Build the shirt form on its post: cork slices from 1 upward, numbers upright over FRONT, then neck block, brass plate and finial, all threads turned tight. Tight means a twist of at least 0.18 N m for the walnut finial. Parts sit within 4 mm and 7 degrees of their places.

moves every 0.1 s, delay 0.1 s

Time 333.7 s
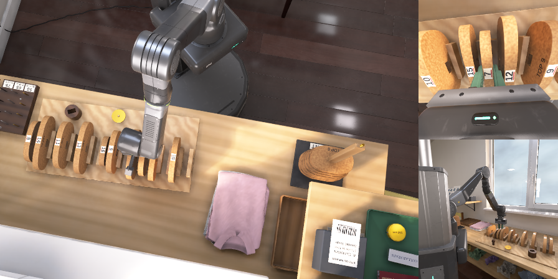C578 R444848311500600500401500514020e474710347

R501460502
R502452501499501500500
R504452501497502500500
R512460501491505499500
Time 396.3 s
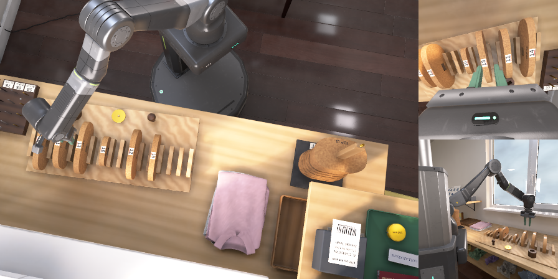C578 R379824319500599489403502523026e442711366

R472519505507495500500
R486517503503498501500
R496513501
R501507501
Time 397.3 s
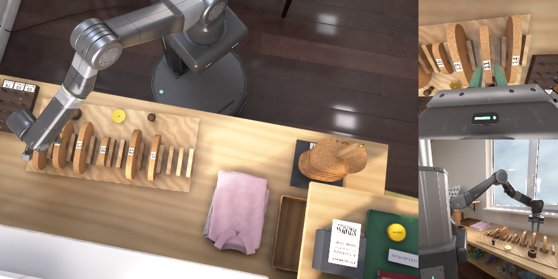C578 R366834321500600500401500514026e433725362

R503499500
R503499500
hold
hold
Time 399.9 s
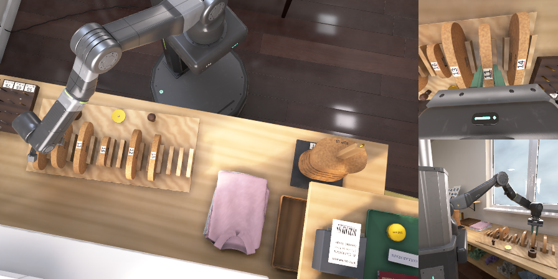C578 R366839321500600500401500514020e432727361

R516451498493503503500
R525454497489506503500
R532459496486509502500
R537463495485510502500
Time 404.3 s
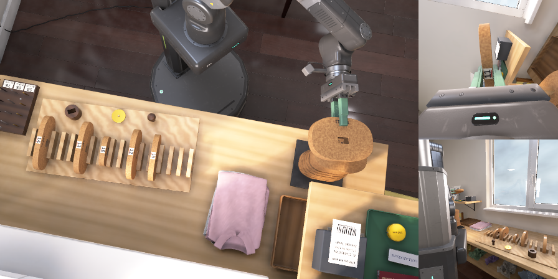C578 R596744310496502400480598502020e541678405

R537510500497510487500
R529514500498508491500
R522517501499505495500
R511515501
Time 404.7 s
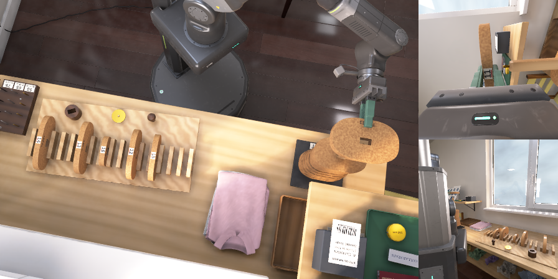C578 R613749310481500402499600500020e559688400

R503511500
hold
R498501500
hold
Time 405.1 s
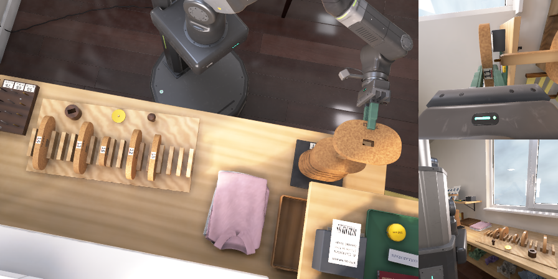C578 R616755310479500402500600500020e564692399

hold
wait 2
R498498500
R496498500
hold
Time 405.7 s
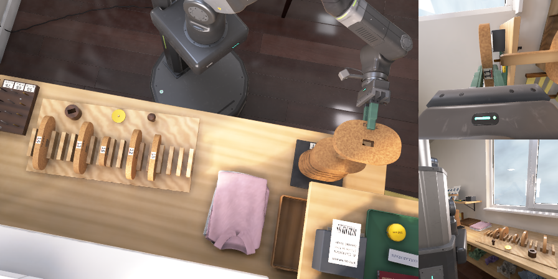C578 R616755310479500402500600500020e564692399

hold
hold
R499505501
R499510502
R499513501
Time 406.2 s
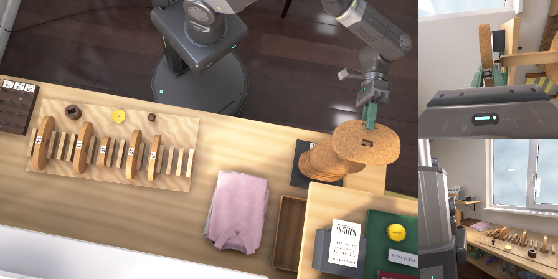C578 R616755310479500402500600500020e564692398

R498513501
R498511500
R498510500
R498513500
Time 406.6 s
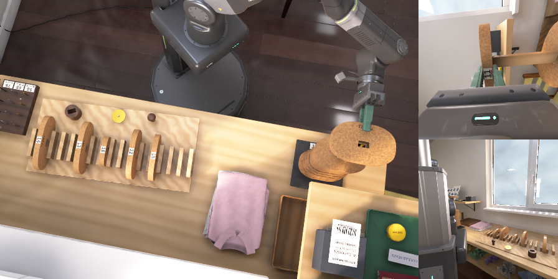C578 R616761310480500402500600500020e567695397

R499519501
R499530501
R499540500
R499547500
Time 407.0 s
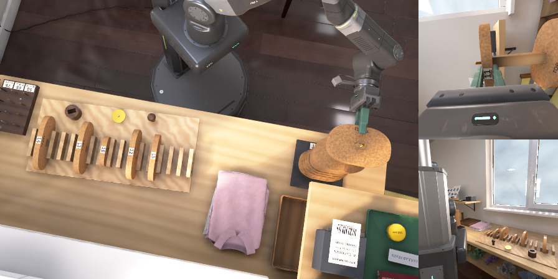C578 R616770310480500402500600500020e571699395

R499549501
R498542501
R498532501
R498521501
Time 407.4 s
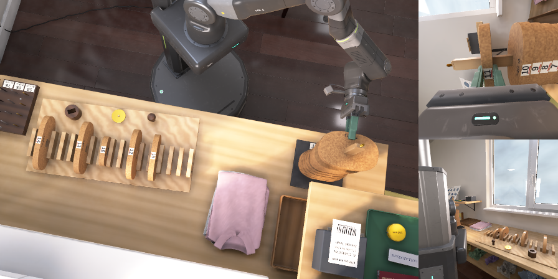C578 R616792310479500402500600500020e583713391

R499514501501500500510
R499506500501500500506
hold
hold
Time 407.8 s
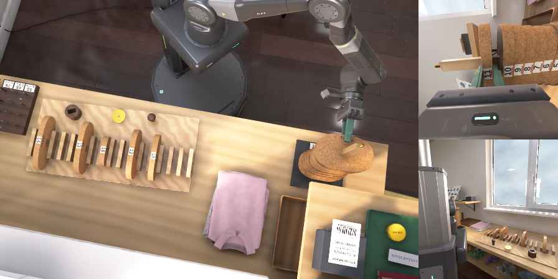C578 R616798310480500402500600500028e584716390

hold
hold
hold
hold
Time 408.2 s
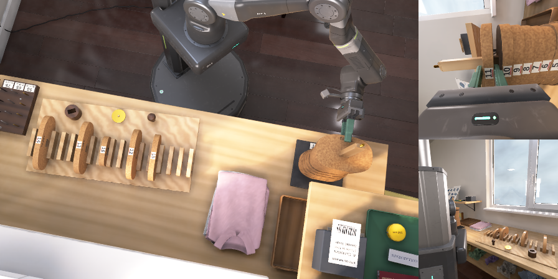C578 R616798310480501402500600501027e584716390

R499499502
R499500505
R500500509
R501500513
R503500517
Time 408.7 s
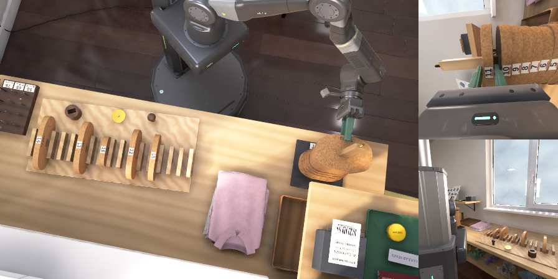C578 R616798313480501402500600501026e585716392

R502500521500499501500
R496500522501496504500
R490499520503494507500
R484499514505491510500
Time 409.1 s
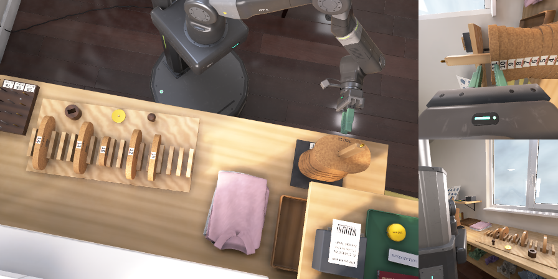C578 R617799320482501402497600501026e586715396

R481499509507489512500
R477500505507489513500
R474500503508489514500
R470501502509489514500
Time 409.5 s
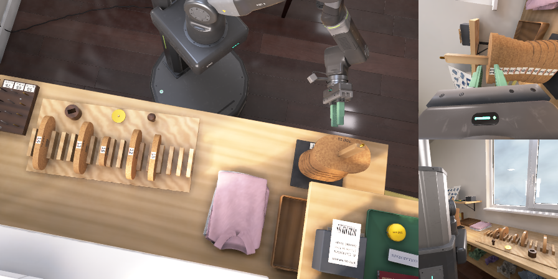C578 R608799325498509400477597509026e577704398

R466501501509490513500
R464502499509490513500
R460502498509491513500
R456503497510491513500
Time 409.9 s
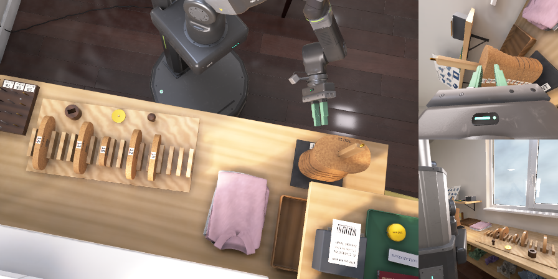C578 R594800325511523403456588516026e565694397

R452503496511492513500
R448504495511493513500
R446504495512493512500
R445505494512494511500
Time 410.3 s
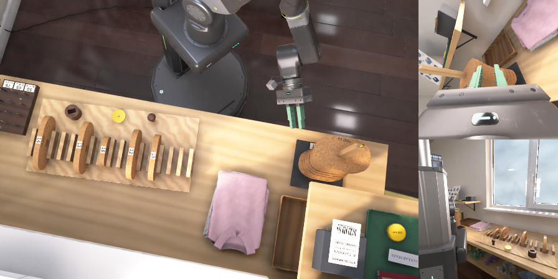C578 R575801323516539409439576522026e553687394

R444505493511496510500
R444506493511497509500
R444506493510497508500
R444507493510498508500
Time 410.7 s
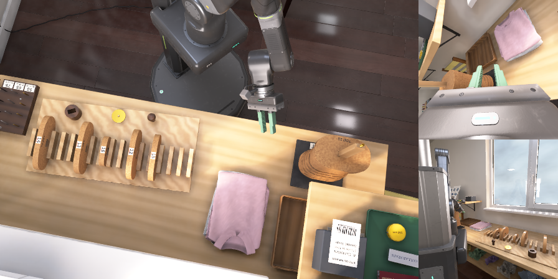C578 R552804320515556419427562528026e535680391

R445507493510499507500
R445507493510499507500
R444508494510499507500
R444509494510499506500
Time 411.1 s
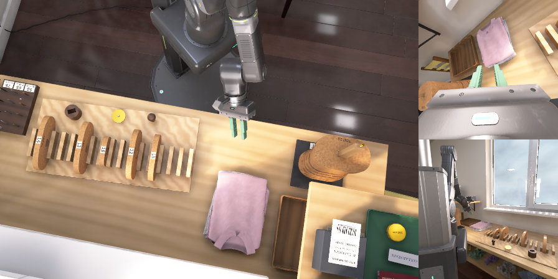C578 R525807316510570430419547535026e517677388

R445509494510498506500
R445510494511498506500
R444511494511498505500
R444511495511497505500
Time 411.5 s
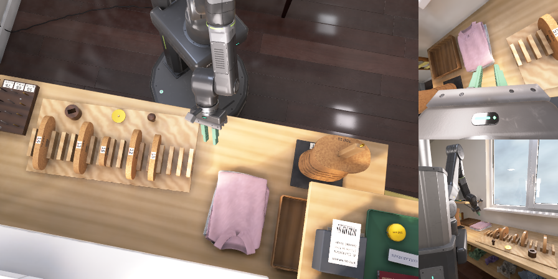C578 R504810314507580441415535538026e509677385

R444512496511496505500
R444512497511495506500
R445512497512494506500
R446512498512493505500
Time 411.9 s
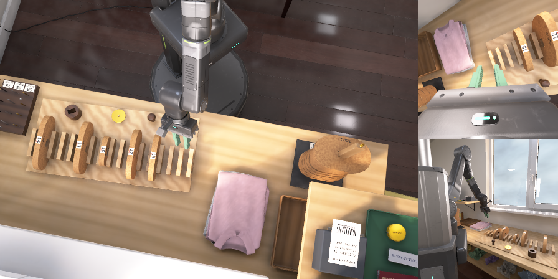C578 R480815311504589455410523537026e497680378

R446513498513492505500
R447514499514492505500
R448515500514491504500
R452515502515490504500
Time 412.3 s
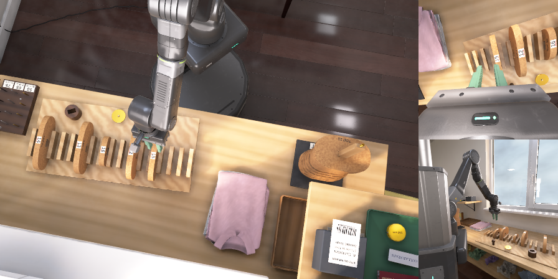C578 R456821311502597474405510529026e485687369

R457516502515489503500
R466518502512491502500
R475519502509494502500
R487517502506497501500
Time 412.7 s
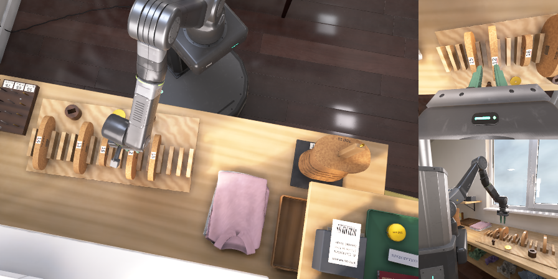C578 R437828311501600495401502516026e473697359

R496514501
R500507501
R501502501
hold
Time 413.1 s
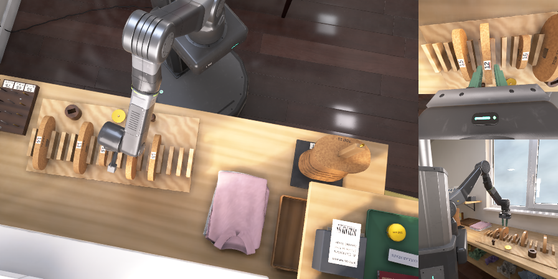C578 R433834312501600500401501513026e470703355

hold
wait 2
R502499501
R503499501
hold
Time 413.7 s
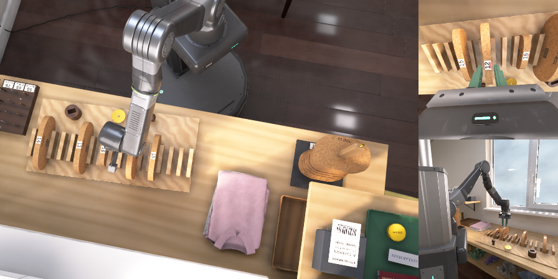C578 R434834312500600500401500513026e471702355

hold
hold
R500505501
R500511501
R500516501
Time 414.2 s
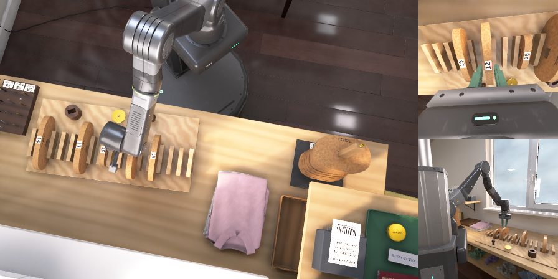C578 R434836312500600500401500513026e471703354

R501519501
R501518501
R501514501
R500507501
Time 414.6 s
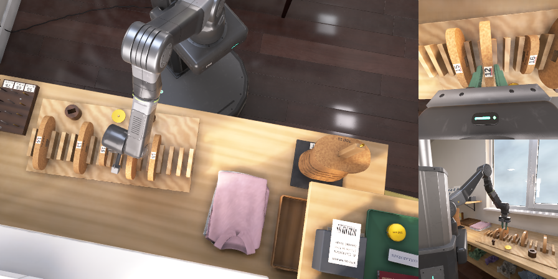C578 R434844312500600500401500513026e469708350

R500502501
hold
R501499501500500500474
hold
hold
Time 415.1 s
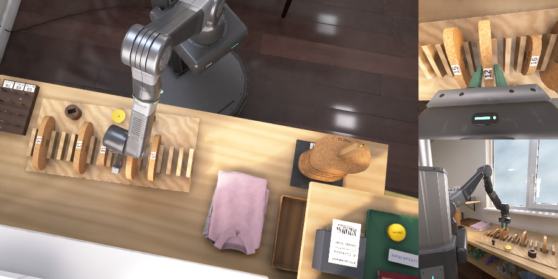C578 R434845312500600500401500513026e468709349

hold
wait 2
R500493500
R500484500
R502470501499500501500
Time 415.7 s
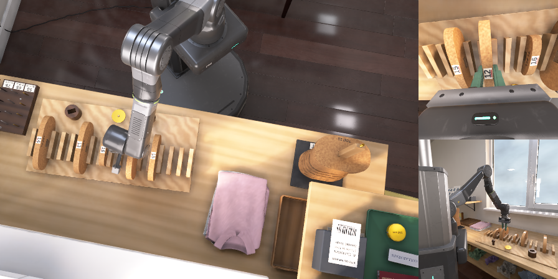C578 R434844312501600500401500513020e469709350

R505460501498500501500
R514458500492503500500
R524462499487507499500
R530463498484509499500
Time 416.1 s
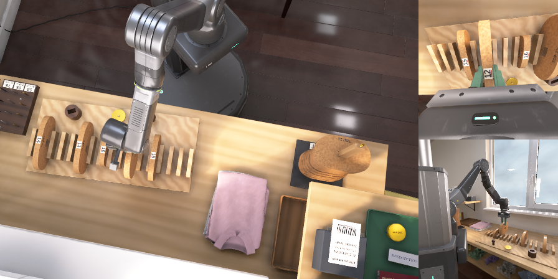C578 R438828311500600492401501517020e476694362

R533464497483509499500
R536464497482508498500
R539464496482507498500
R541464496482507498500
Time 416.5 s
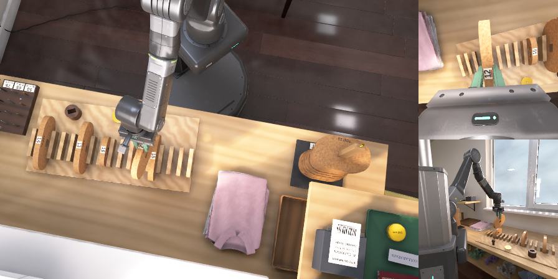C578 R451814310499595470404508527020e484684374

R542464496482506497500
R543464495482505496500
R545464495482505495500
R547464495481505495500
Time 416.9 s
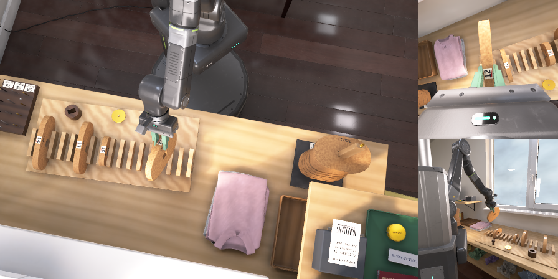C578 R469799308498584445407519533020e495675390

R548464495481504494500
R549465495482503493500
R550465495483502492500
R552466496484502491500
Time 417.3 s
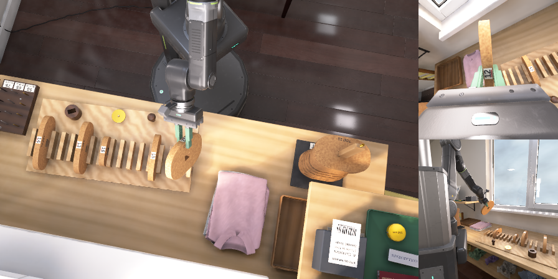C578 R488784305500566425412536531020e502671405

R554467496484501490500
R554468496485501490500
R554469496486500489500
R554471497487500488500
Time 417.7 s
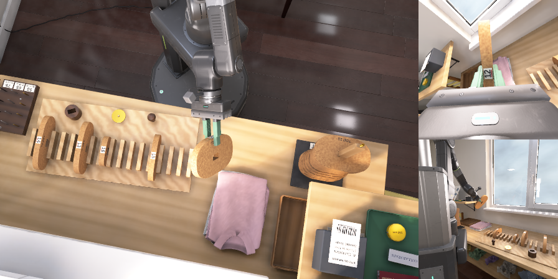C578 R510770304505546411419554523020e506669414

R555473498488501488500
R555475498489501488500
R555477499490501487500
R555479499491501487500
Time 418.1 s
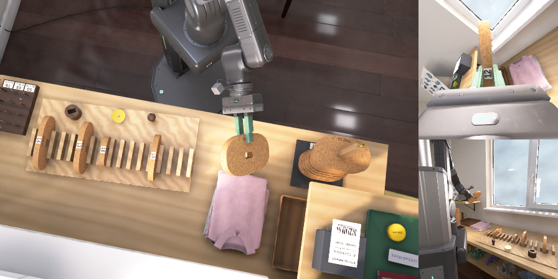C578 R534759303510528405431571514020e509669415

R555480500491502487500
R555482501492503486500
R555484502493503486500
R554486503494504486500
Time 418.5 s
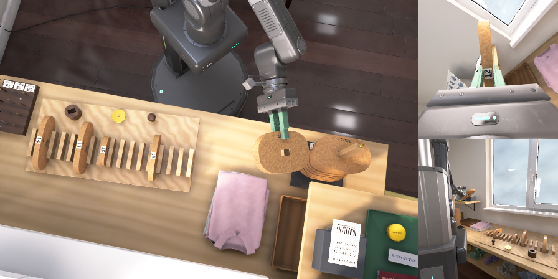C578 R557750303510514401448585506020e517671411

R554488504494505486500
R554490505494506486500
R554493505495507485500
R553496506496508485500
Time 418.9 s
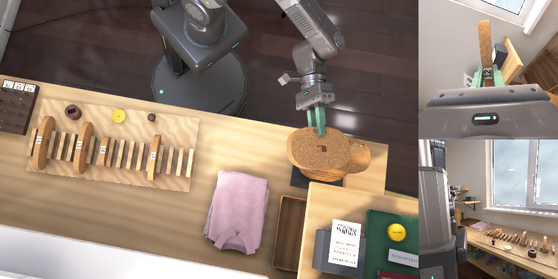C578 R581745304504504400467594502020e530674406

R552500507496509485500
R549504508496510485500
R544509508497511485500
R535515507499509489500
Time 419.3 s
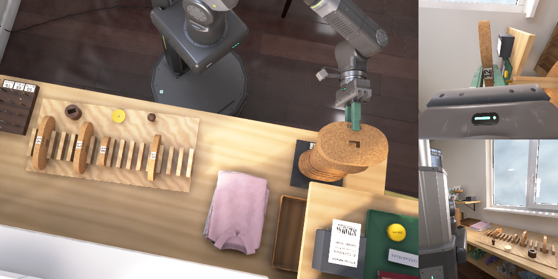C578 R604746307490499401490599500020e550683401

R524518505500506494500
R511516503
R503512501
R499506500
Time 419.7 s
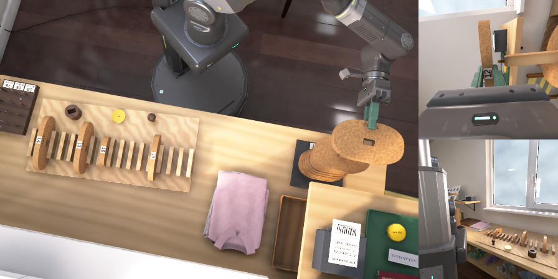C578 R616753309479500402501600500020e563691399

hold
hold
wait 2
R498499500
R497499500
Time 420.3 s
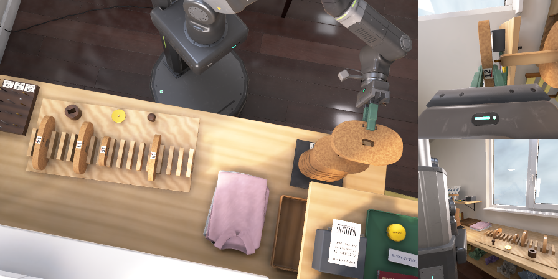C578 R616755309480500402500600500020e564692398

hold
hold
hold
R498503501
R498508501
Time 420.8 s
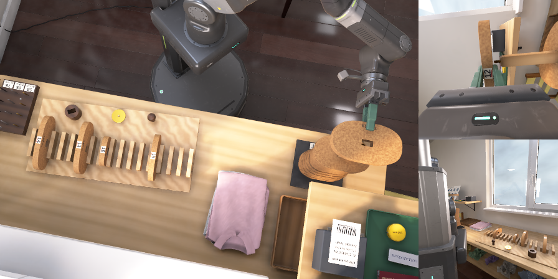C578 R616755309480500402500600500020e563692398

R499512501
R499513501
R498511500
R498509500
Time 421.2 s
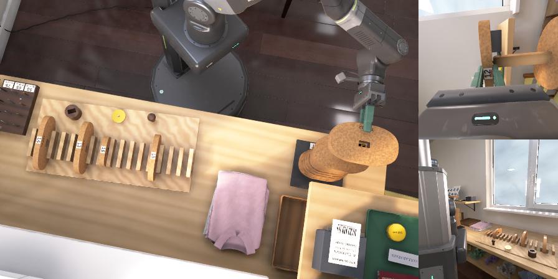C578 R616760310480500402500600500020e566694397

R498510500
R499514501
R499524501
R499534500
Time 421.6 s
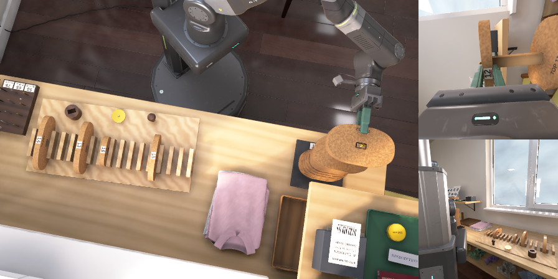C578 R616766310480500402500600500020e568696396

R499542500
R498543501
R498537501
R498529500
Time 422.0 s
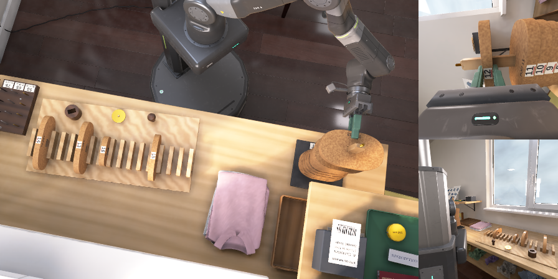C578 R616784310480500402500600500020e577706393

R499519500
R499512500500500500510
R498505501500500500506
hold
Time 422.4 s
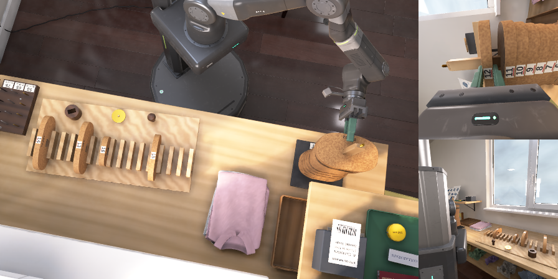C578 R616792309480500402500600500021e582712391

hold
hold
hold
R499497500
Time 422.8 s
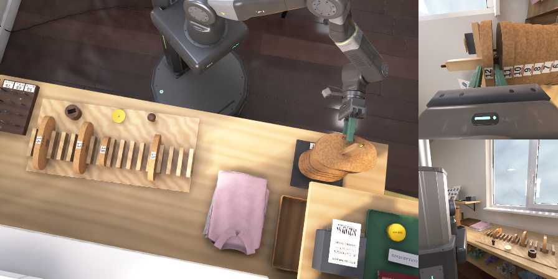C578 R616793310480500402500600500027e582713391

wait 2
R499499501
R500500504
R501500509
R501500513
